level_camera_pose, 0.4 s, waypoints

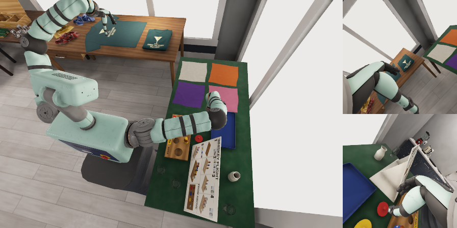R 191 946 429, -1 100 0, -20 0 -98, 39, tips 12 13 105, 18 65 106, 4 65 106. L -351 469 791, 0 100 0, -24 0 -97, 81, tips 13 10 103, 18 -89 104, 3 -90 105. Base. Camera 1129, -5 87 49, 100 6 0
R548737357499600500480500402039t500500500i500500500m500500500 L412617448500600500476500403081t500500500i500500500m500500500 B500500500

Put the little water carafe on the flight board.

R572737351500600500482500402049t500495500i500506500m500504500
